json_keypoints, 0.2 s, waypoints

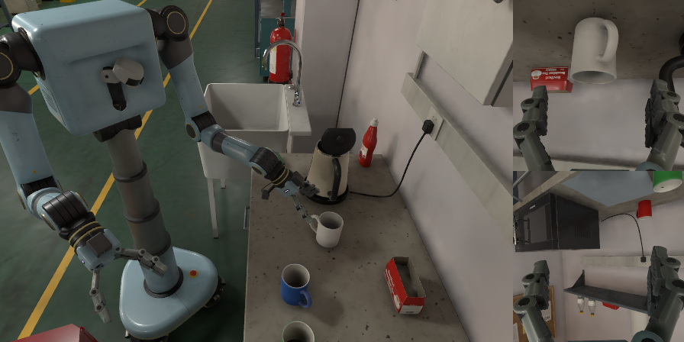R 605 -248 302, 87 13 -47, -14 99 1, 104. L 596 332 133, 60 39 -70, -55 84 0, 104. Camera 1010 -324 894, -56 54 -63, 69 72 0
{"right": {"points": [499.8, -263.4, 358.1, 613.3, -309.8, 301.4, 596.3, -187.1, 302.5]}, "left": {"points": [523.9, 285.2, 217.0, 561.7, 384.3, 133.4, 629.7, 280.6, 133.3]}}

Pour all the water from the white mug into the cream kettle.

{"right": {"points": [500.2, -263.5, 344.7, 613.7, -309.8, 288.0, 596.7, -187.1, 289.1]}, "left": {"points": [524.2, 285.2, 203.5, 562.0, 384.3, 119.9, 630.1, 280.6, 119.8]}}
